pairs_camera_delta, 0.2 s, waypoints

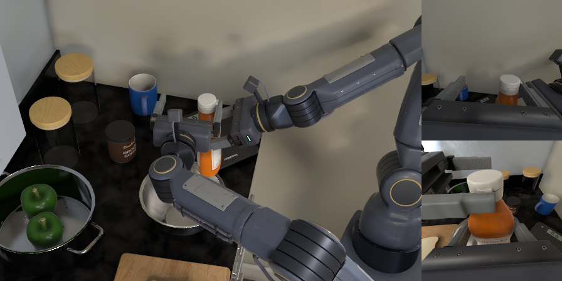R -7 -20 1274, -88 23 41, 14 -71 69, 80. L -42 -78 1217, 14 -67 73, 99 13 -7, 110. Camera 1142, 3 -69 -72

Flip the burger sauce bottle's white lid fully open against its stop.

R: position x=+0 y=+6 z=+7 rotation rx=+0.0 ry=+1.2 rz=-0.5 grip=-8 | L: position x=+3 y=-9 z=-10 rotation rx=+0.9 ry=+0.9 rz=-0.5 grip=+1
